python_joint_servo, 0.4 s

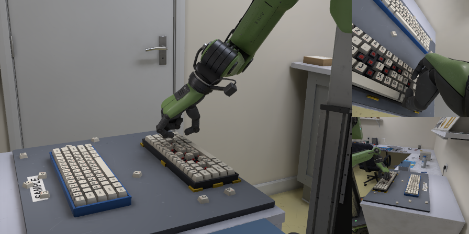R joints -25 39 133 -99 51, 282 -363 56, -29 -18 -94, 77 -62 -12, 14, tips 17 27 106, 17 68 108, 6 43 74, -10 40 66. Torso joints 790. Base. Camera 994 187 364, -75 -60 -28, -62 78 1
arm.servo_j([-0.431, 0.673, 2.322, -1.729, 0.891])
arm.gripper.move(0.014)
arm.move_thumb(0.017, 0.027, 0.106)
arm.move_index(0.017, 0.068, 0.108)
arm.move_middle(0.006, 0.043, 0.074)
arm.move_ring(-0.010, 0.040, 0.066)
torso.move(0.790)
base.move(0.000, 0.000, 0.000)

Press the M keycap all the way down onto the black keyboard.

arm.servo_j([-0.595, 0.784, 2.372, -1.459, 1.069])
arm.move_index(0.017, 0.067, 0.107)
